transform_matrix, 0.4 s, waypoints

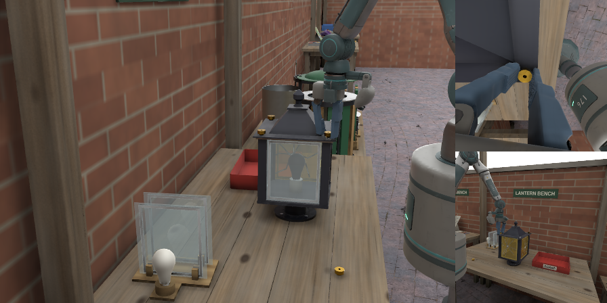R 397 -161 306, 1 1 -100, -99 16 0, 22. Base. Camera 166 1273 684, 35 -89 -29, -93 -36 -1
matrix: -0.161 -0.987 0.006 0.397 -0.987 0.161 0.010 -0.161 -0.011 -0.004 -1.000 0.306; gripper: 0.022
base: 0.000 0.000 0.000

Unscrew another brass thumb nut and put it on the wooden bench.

matrix: 0.671 -0.742 0.005 0.399 -0.742 -0.671 0.003 -0.170 0.001 -0.006 -1.000 0.306; gripper: 0.019
